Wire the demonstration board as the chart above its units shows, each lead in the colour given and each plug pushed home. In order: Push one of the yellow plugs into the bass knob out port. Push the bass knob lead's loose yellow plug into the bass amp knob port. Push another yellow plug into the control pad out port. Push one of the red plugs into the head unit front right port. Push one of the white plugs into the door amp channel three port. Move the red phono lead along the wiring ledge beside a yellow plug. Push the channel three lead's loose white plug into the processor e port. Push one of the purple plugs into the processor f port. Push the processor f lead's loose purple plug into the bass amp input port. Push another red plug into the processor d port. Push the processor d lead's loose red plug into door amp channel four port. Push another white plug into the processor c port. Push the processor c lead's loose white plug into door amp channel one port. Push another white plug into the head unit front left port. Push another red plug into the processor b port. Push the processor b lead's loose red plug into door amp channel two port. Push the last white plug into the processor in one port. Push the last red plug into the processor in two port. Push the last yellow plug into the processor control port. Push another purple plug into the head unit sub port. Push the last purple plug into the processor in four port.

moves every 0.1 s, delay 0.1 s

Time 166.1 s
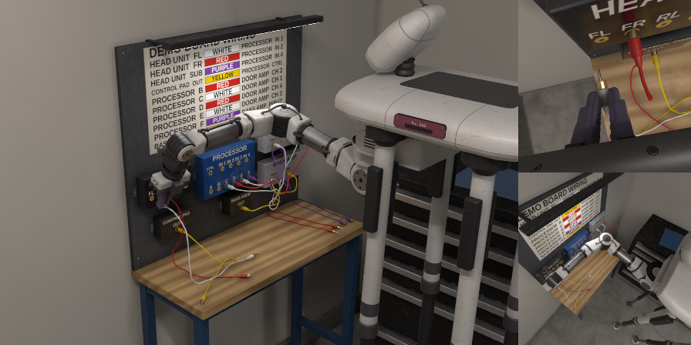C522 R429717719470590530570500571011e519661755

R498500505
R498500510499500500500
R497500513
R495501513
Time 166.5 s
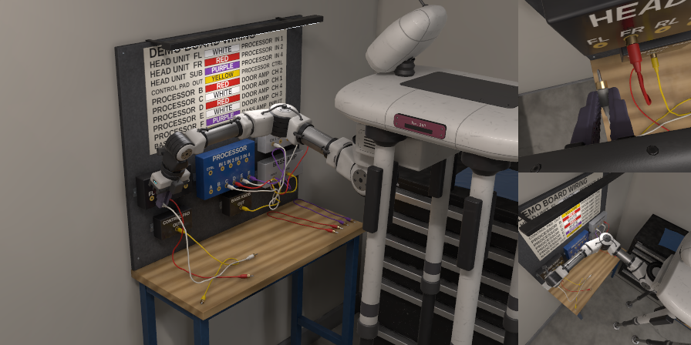C522 R428717721470590530570500571011e520661756

R493501512
R493500510
R493500508
R494500506
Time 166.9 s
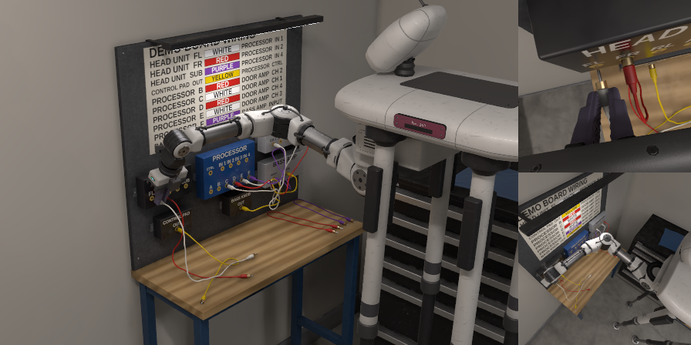C522 R426718726470591530570500571011e520663757

R495500505
R497500504
hold
R499500502
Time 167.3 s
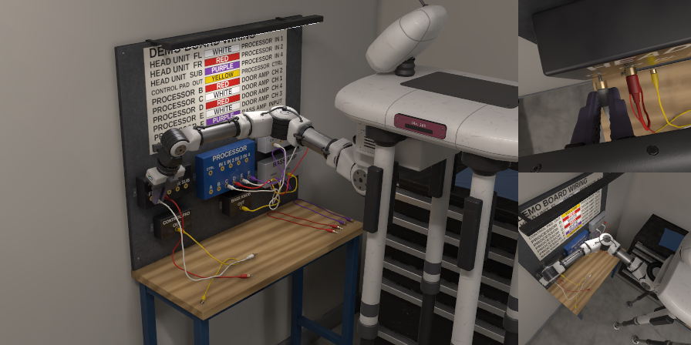C522 R424717728470591529570500571011e520663756

hold
R499500502
R497500504
R495500506e499497498
R493500508502501501500
R491500509502500502500
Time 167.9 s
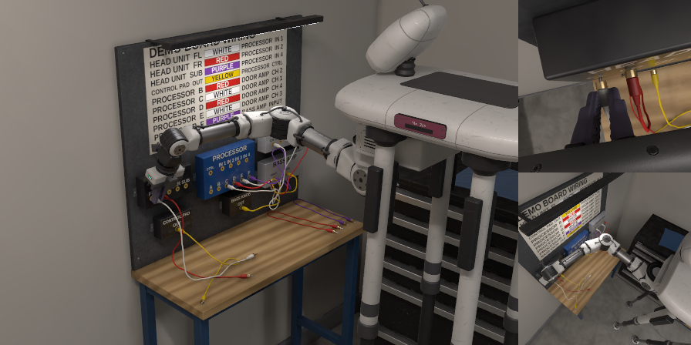C522 R423717728470591529570500571011e519663756

R491501510502500503500
R491500510502500503500
R490500511
hold
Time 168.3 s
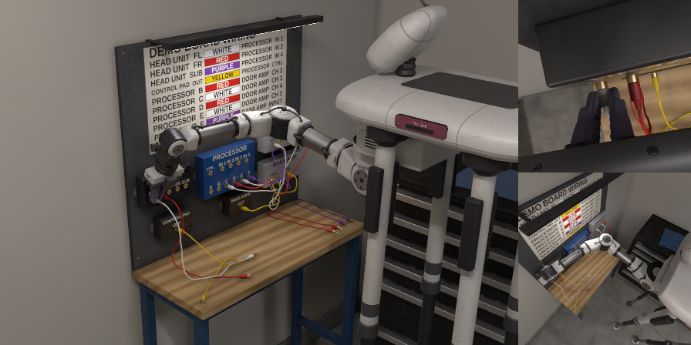C522 R423717729470591529570500571011e519663755

hold
R496500506
R500501502503501504515
R501501501
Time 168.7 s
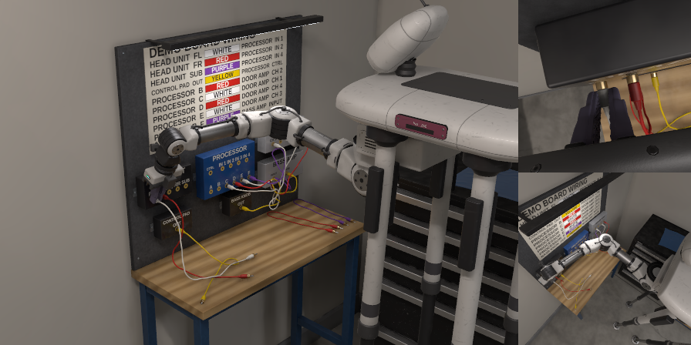C522 R423718729470591530570500571011e519663756

hold
hold
hold
R500499499500500500500
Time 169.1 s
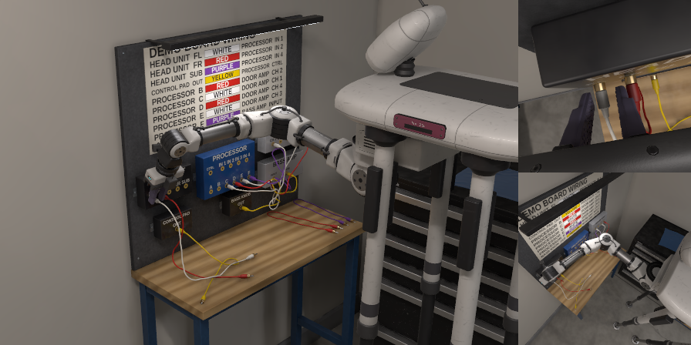C522 R423718730468589532571500571026e520663756

R501498498
R506495494
R513491490e505490502
R528488492500505500500e512486507
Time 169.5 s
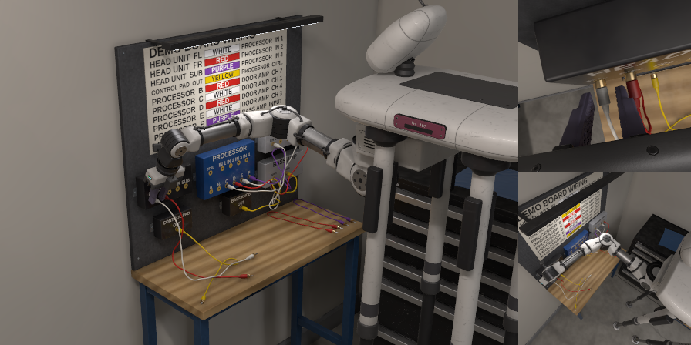C522 R424717728468589531571500571026e520662756

R543488499500512499500e519485512
R555492509499519499500e526487517
R562496517499523499500e532489521
R565499522499525499500e535490521
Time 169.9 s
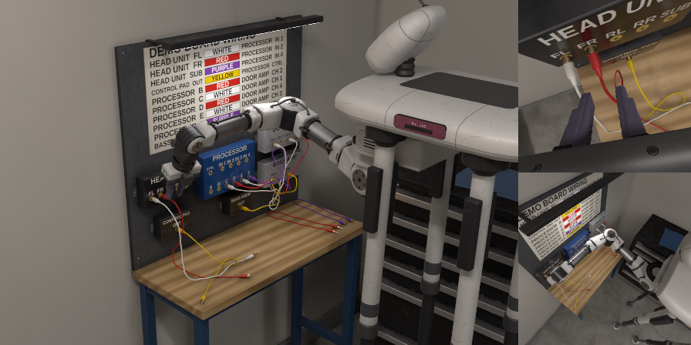C522 R440712728473590536580501559026e528657761

R565499524499526498500e537491520
R565500525499527498500e539493519
R565501525499527499500e541495518
R565501525499528499500e544496517
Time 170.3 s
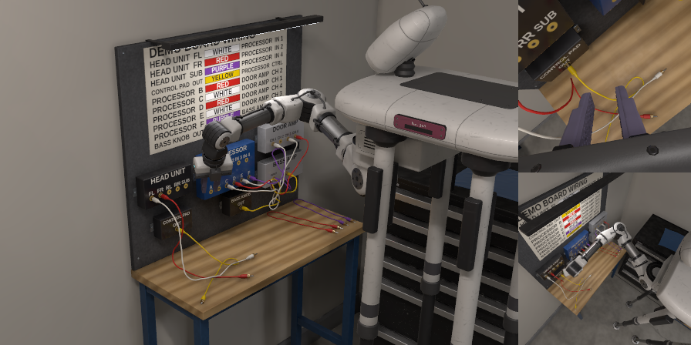C522 R470712738490590542598501522026e548652772

R565502525499529499500e546497515
R564504527499530499500e549498513
R562506529499531499500e551500511
R560509531499534499500e552503509
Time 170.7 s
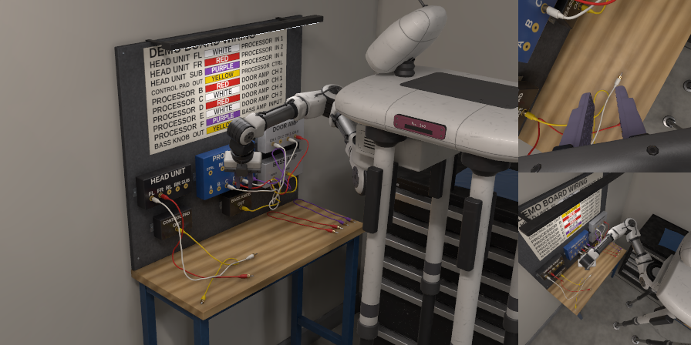C522 R497713749507591541598501481026e569652777

R559512532498537500500e555505506
R558514532498538500500e556507503
R557516531499537500500e556504498
R556518531499536500500e554490489
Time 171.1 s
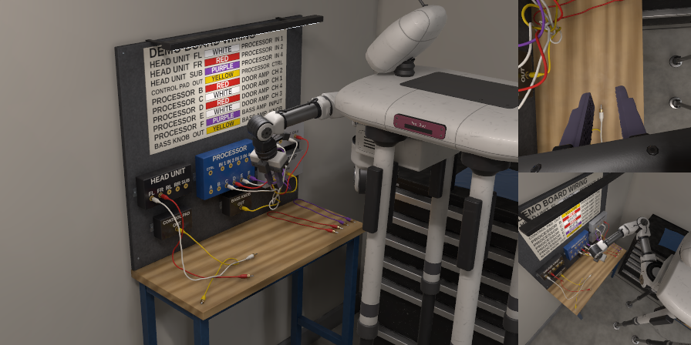C522 R518717760524592531579500439026e586653779

R554519531500535500500e553492487
R553519531500533501500e551503487
R551521532499531501500e549510487
R550523533500529501500e541503484
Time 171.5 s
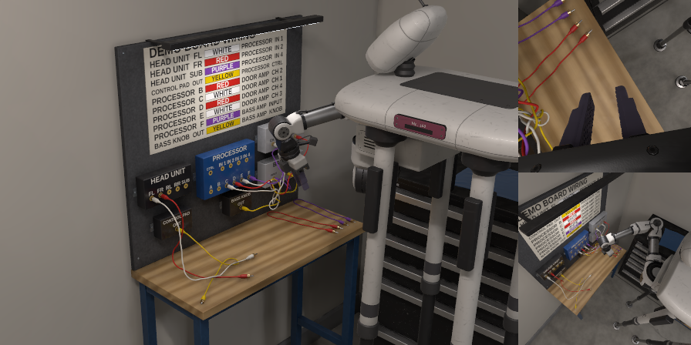C522 R542725773535592515540500408026e609653774

R547525532500528501500e525474478
R537523528500523501500e507462480
R520513517501513500500e499474489
hold
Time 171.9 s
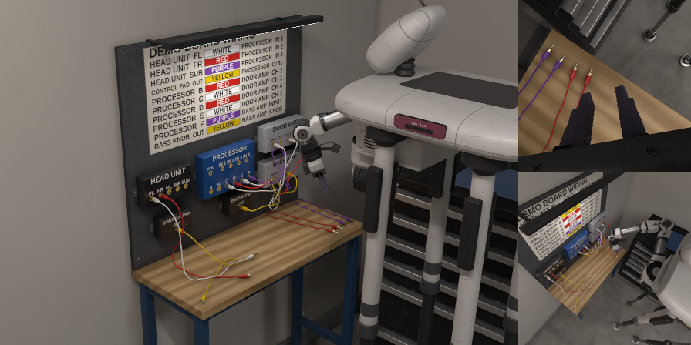C522 R561735786537593500501499400026e620646767

hold
hold
hold
R501509504500500500505e497501502
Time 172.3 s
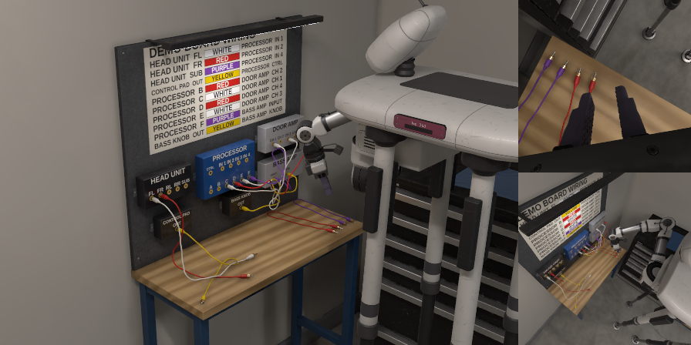C522 R563737788537593499497500400026e620644766

R502520508500501500500e492502505
R503534512500503501500e485502508
R504544516500504501500e480504511
R505549518500504501500e477509514
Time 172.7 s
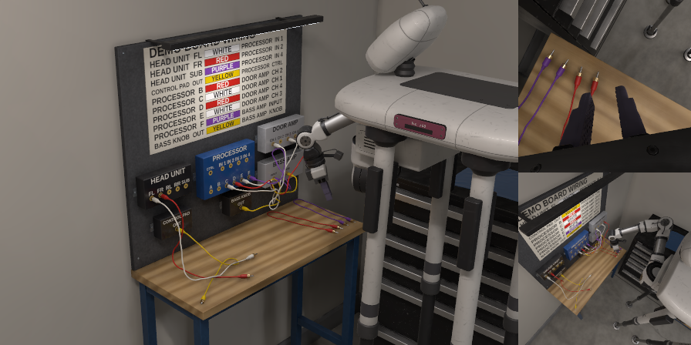C522 R564745790536593498495500400026e617644768

R505547517500503501500e479514514
R504537513500503500500e485513511
R503524509e491510507
R501511504
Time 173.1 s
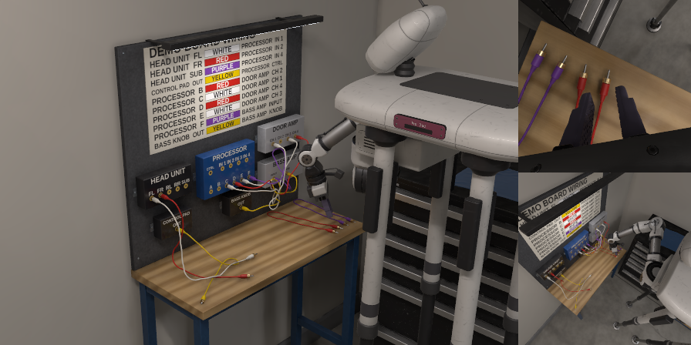C522 R566764797536593496490499400028e608650774

R500504501501500501500
hold
hold
hold
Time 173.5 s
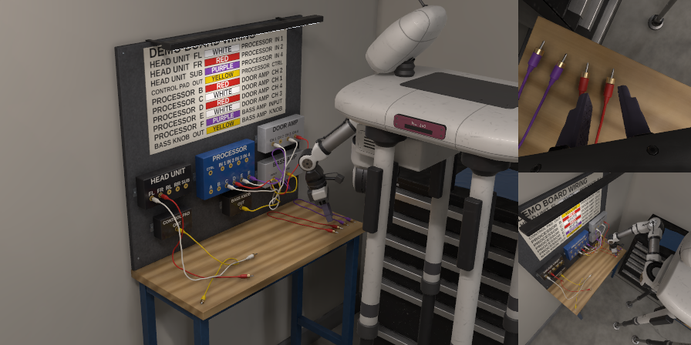C522 R566767798535593496489500401031e607651774

hold
R500504500e497500501
R501509499500499500500e493500502
R502515498e486498503
R502518498500499500500e481497504
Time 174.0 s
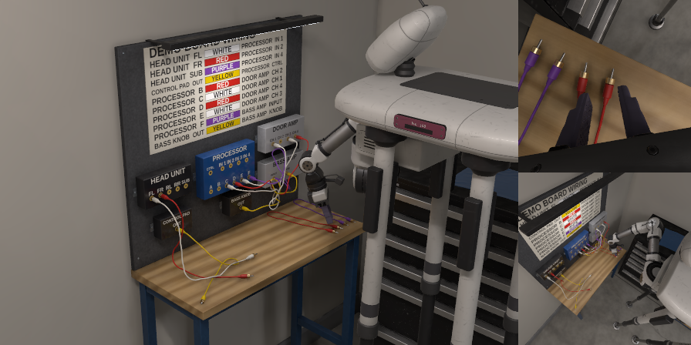C522 R566769798535593496490500400031e606651775

R501517499500499500500e481498504
R501514499500499500500e483498503
R501511500e485499502
R501510500e486499502
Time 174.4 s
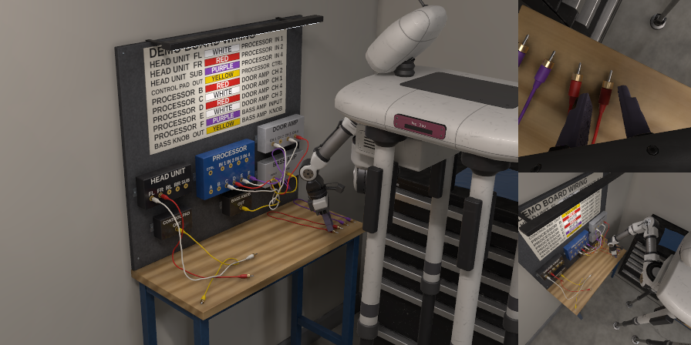C522 R567776797536593497492500400031e599650776

R500509500e488500502
R500508500e490501502
R500505500
hold
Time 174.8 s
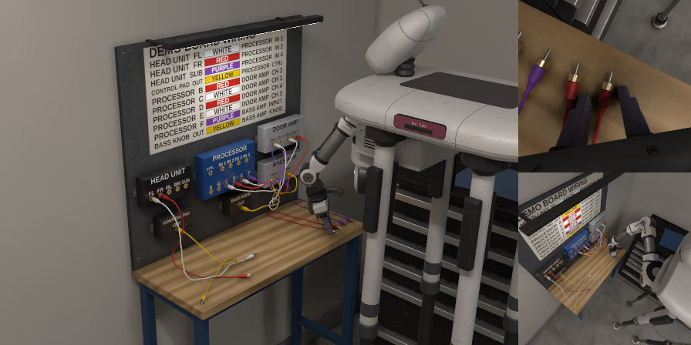C522 R567779797536593497492500400031e593650777

hold
R500503500500500500469
hold
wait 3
R501503500
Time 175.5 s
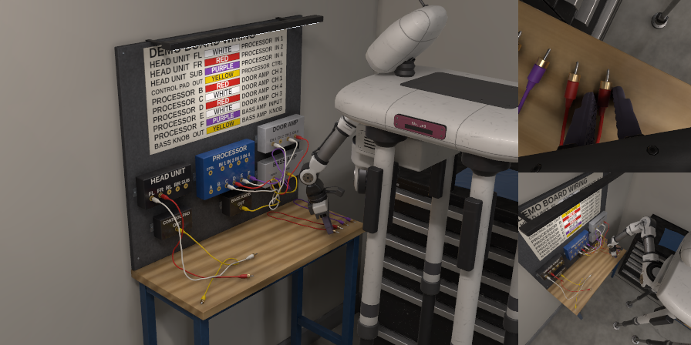C522 R567779797536593497492500400013e593650777

hold
hold
R501497500
R501486500e512495496
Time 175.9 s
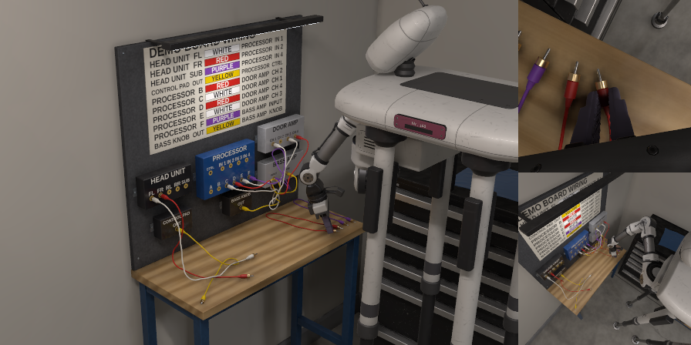C522 R567779797535593497492500400011e593649777

R498470495500497500500e522489492
R494457487500494499500e529485488
R489449479500490499500e532486486
R484447474499485499500e533493487
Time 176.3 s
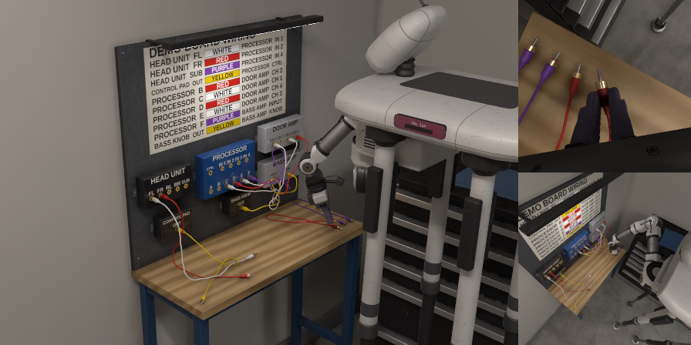C522 R565765794536593499498500400011e601645774

R481447470499482499500e531499489
R478449466499479499500e527509494
R474453464500476499500e519518501
R468457463500472499500e507527510
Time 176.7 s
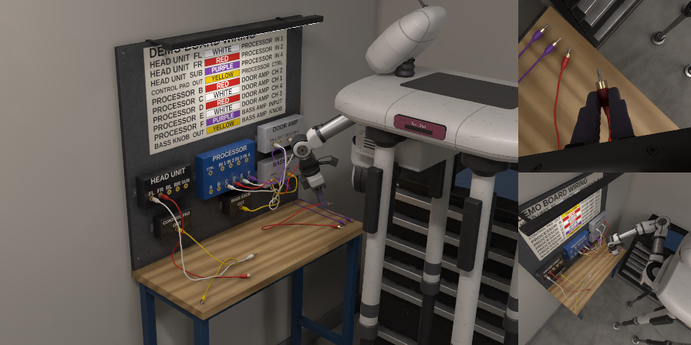C522 R556743781535593509525500403011e614644769

R462463466500467500500e488517512
R456470470499462500500e471499510
R452477475500459499500e462493510
R450483480500459499500
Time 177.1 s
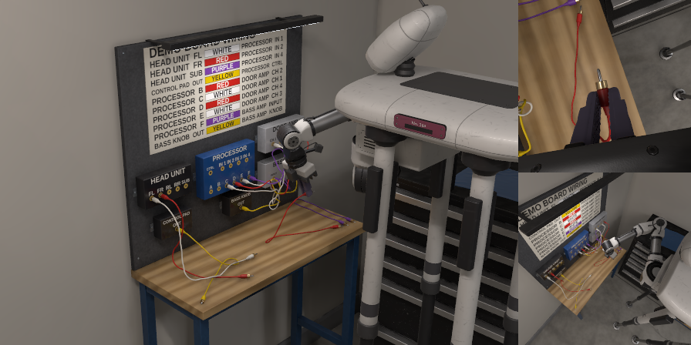C522 R540729768527593525568500427011e610649773

R450488486500459500500e468517514
R450492491499458501500
R449496496500458501500
R448500499500459501500
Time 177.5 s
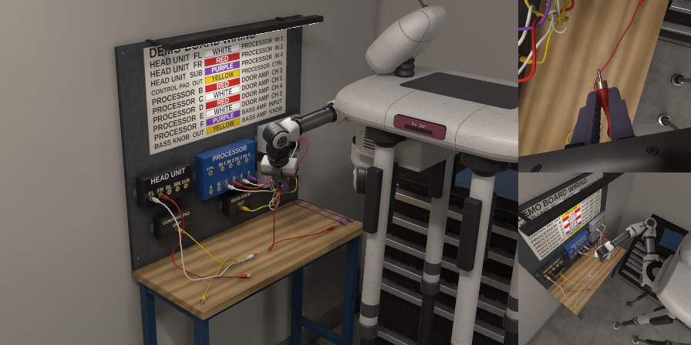C522 R518724763508593536598500479011e596654778

R447504501500459501500e478510505
R445508505500458501500e479511504
R444511509500460501500e481515505
R446513511500464501500e482518505
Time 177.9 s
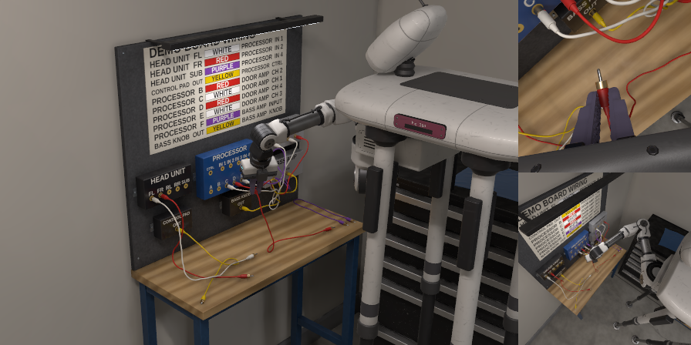C522 R493727764484593533590500544011e584660781

R455512510500470501500e485517504
R467509508501479501500e487511502
R481506505500488501500
hold
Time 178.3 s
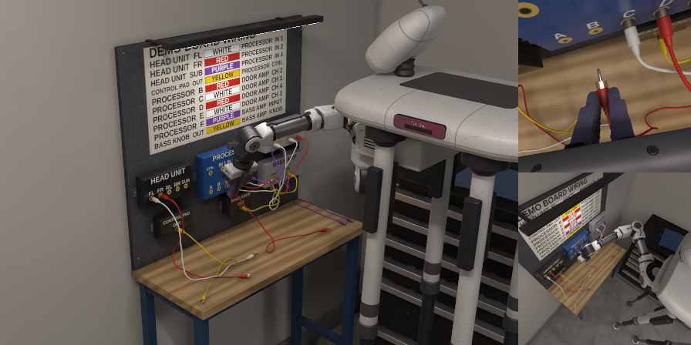C522 R479730767474593527572499570011e579664782

R499501501
hold
hold
hold
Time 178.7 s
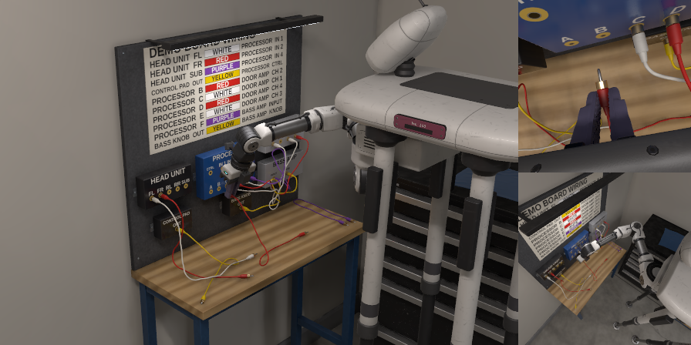C522 R478731768473593526570500571011e578665782

hold
hold
hold
hold
R499500503
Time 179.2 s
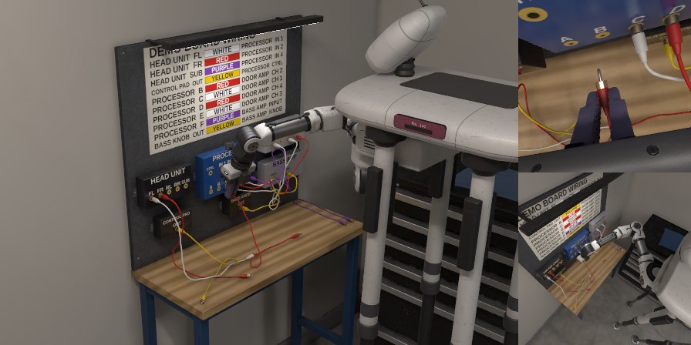C522 R478731768473593526570500571011e578665782

R498500507
R498500511
R497500514
R495500514
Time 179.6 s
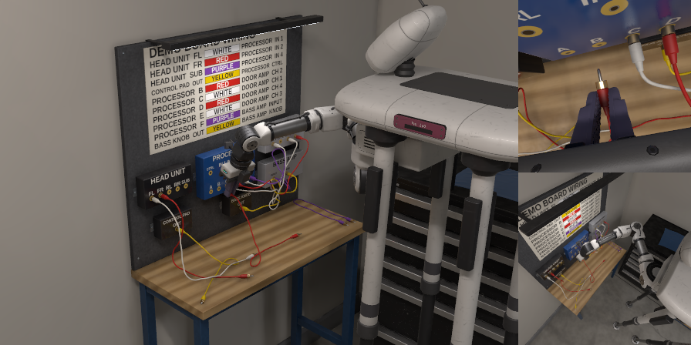C522 R477731771473593526570500571011e579666782

R493500512
R492500510
R491500509
R492500507e493497499
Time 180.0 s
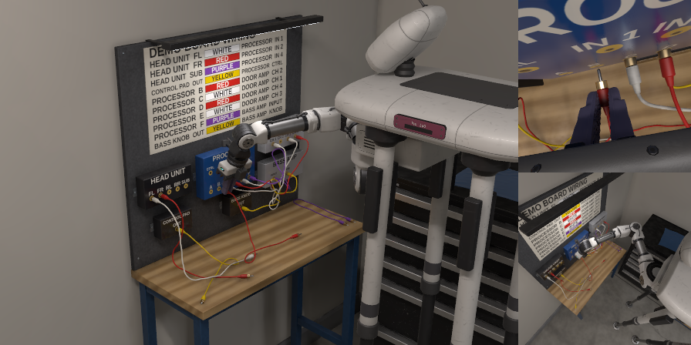C522 R474731776473593526570500571011e578667782

R492500508501500501500e494497499
R492499509
R491499509502500502500
R490499511
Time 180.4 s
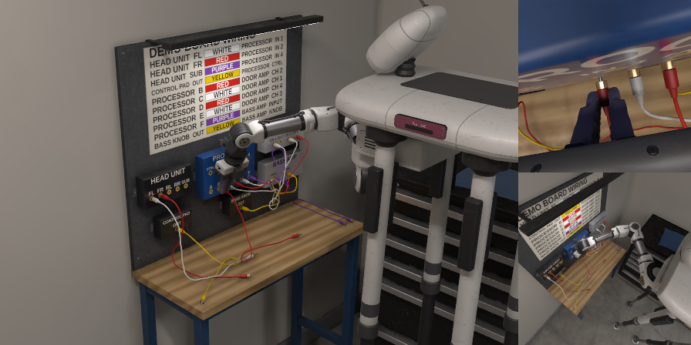C522 R472731778474593525570500571011e575667782

R489499511
R491499509
hold
hold
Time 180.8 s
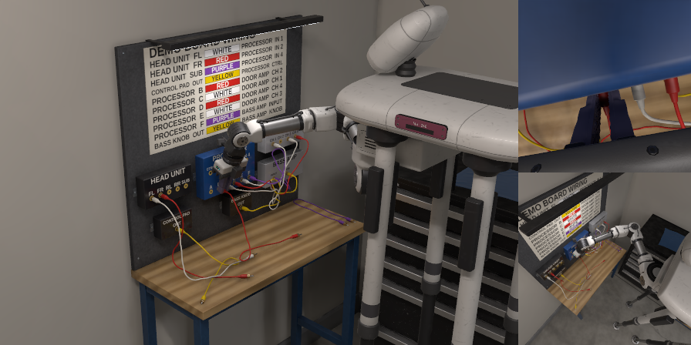C522 R472731778475593525570500571011e574667782

R496500505
R499500501503500504515
R500500500
hold
hold
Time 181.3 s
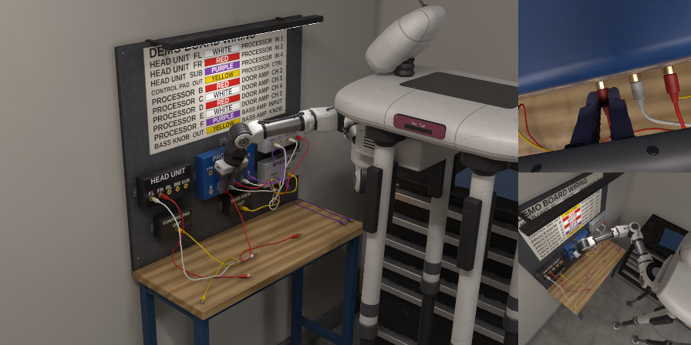C522 R472731778473593526570500572012e575667782

hold
hold
R501498500
R503490498
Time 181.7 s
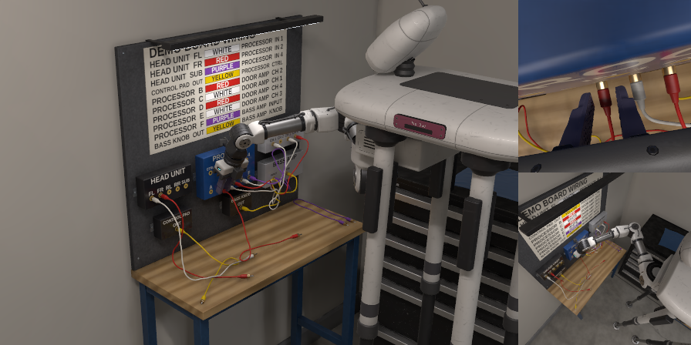C522 R471731778472592527570500571026e576667782

R507481495500501500500
R520473492500504500500e517481497
R535470491500507500500e528476495
R552475493499513500500e542480494
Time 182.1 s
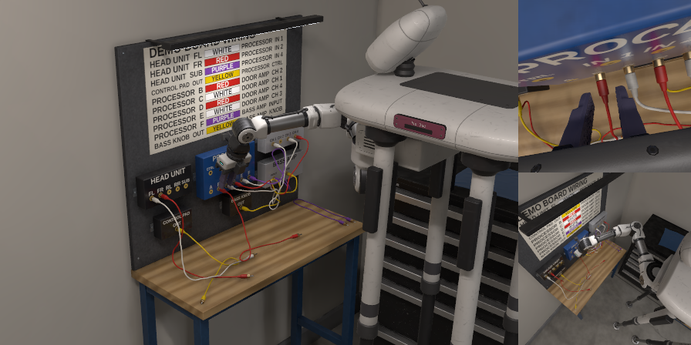C522 R475724777472592528572500570026e579663782

R562486496499519500500e548485492
R567501500499526500500e550491491
R568512503498531501500e547497489
R566522506498536501500e543502490
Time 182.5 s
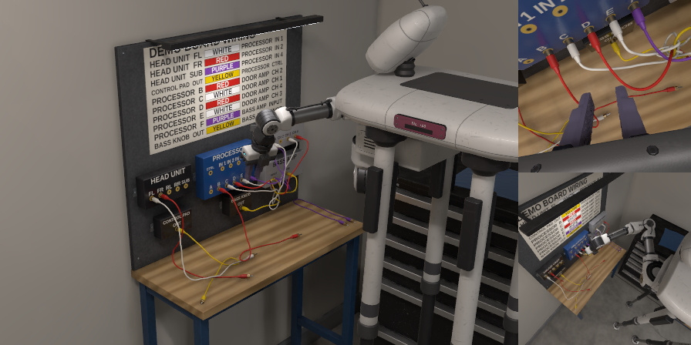C522 R499718775479592534587501549026e598656778

R563530508499539501500e536507491
R556540510499541501500e526513495
R547548511499541501500e516522500
R533556513500541502500e501530506
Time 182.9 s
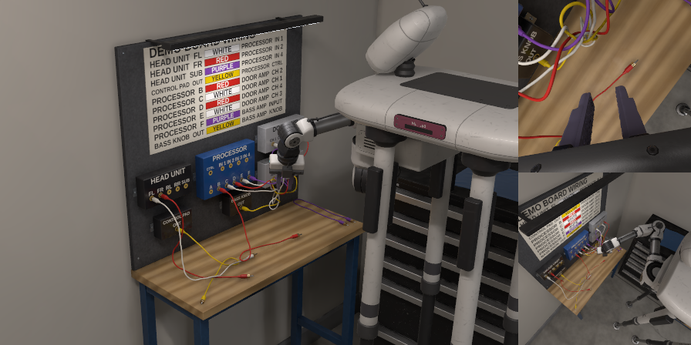C522 R525730778497592538600505497026e614659775

R520560514500540502500e490537510
R508558514500537502500e481540511
R501552513501532501500e479539511
R497538510501523501500e481531508
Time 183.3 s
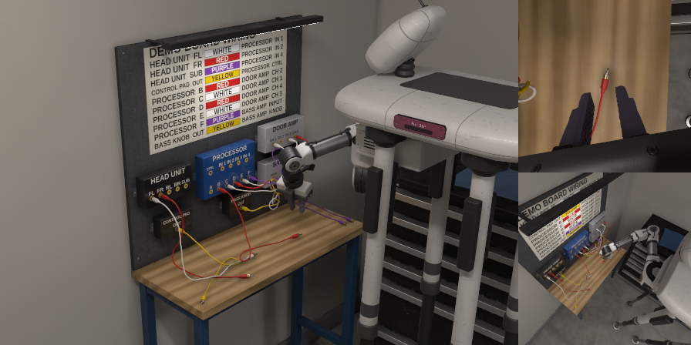C522 R535754783516593534582507443026e612674778

R496525506501515501500e487519504
R498513503500507501500
R499503502500502500500
hold
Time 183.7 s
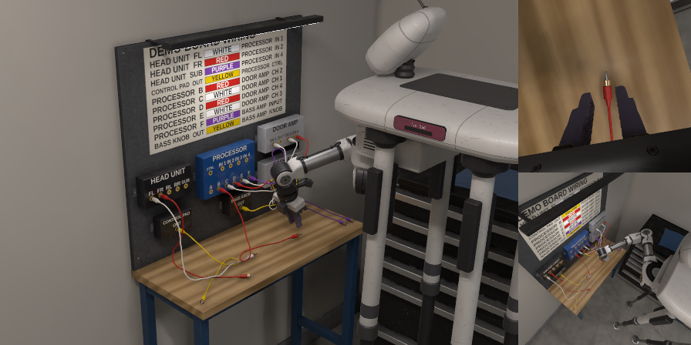C522 R534766786523593530565509425026e606683780

hold
R500504500
R500509501
R500515501500499500500
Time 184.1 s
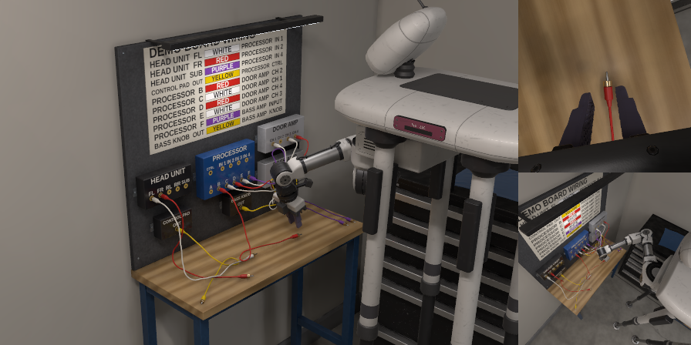C522 R534767786523592530565509425026e606684780

R500518501
R500517501
R500514501500499500500
R500511500
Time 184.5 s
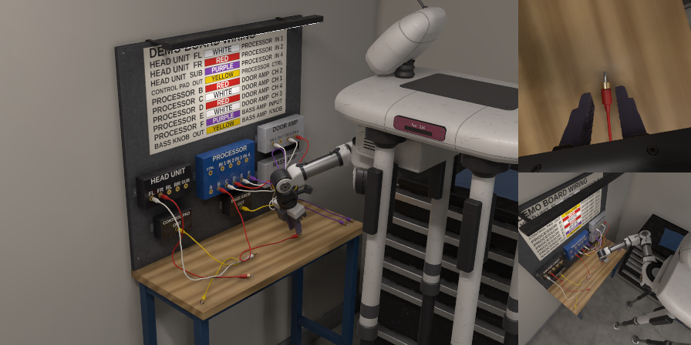C522 R534773787523592530566508425026e605688780

R499510500
R499510501e498504500
R500508501e497502500
R500504501e498501500
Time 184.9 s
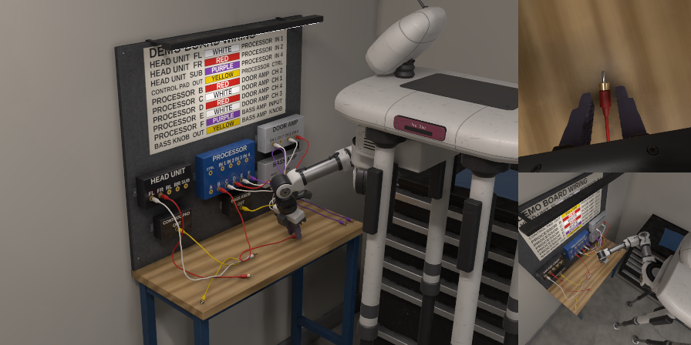C522 R534778787523593531566508426026e604690780

R500502500e501501500
Re501500500
R500502500500500501500
hold
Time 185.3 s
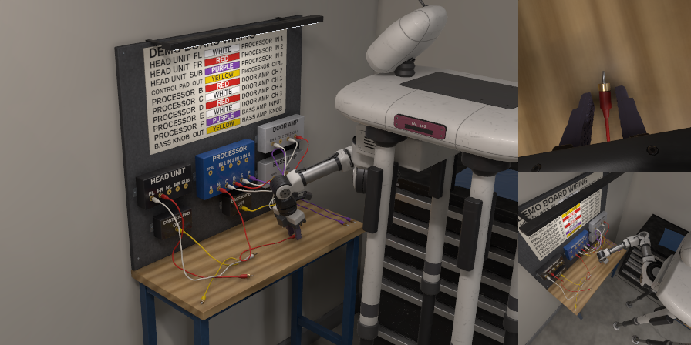C522 R534778787523592531566508426026e604690780

R500502500500500501474
R500503500500500500500
hold
hold
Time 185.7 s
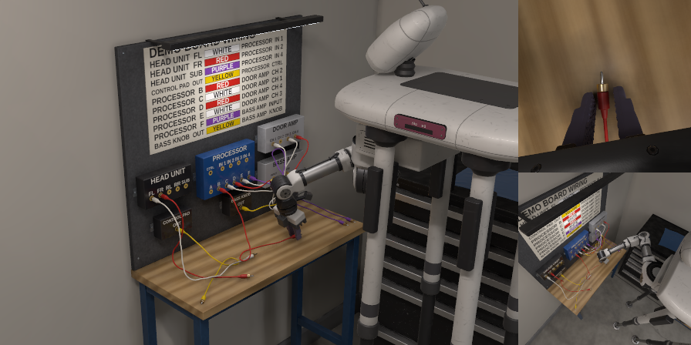C522 R534779787523593530567508426014e604690780

hold
hold
R499500501
R500491501
R502478499
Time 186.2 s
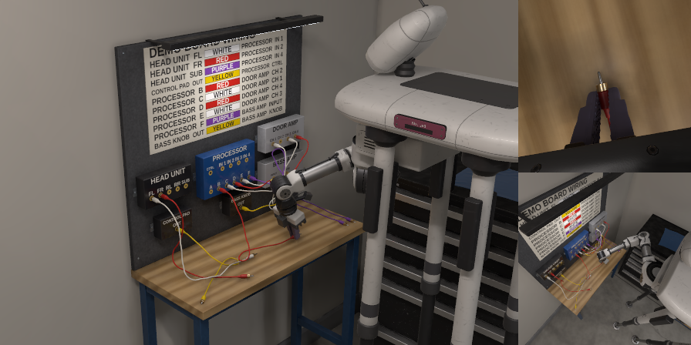C522 R534778787522593530566508426011e604690780

R507461494e513478498
R512451490500499500500
R517444489500493500500e527462491
R520441491499485499500e532456486
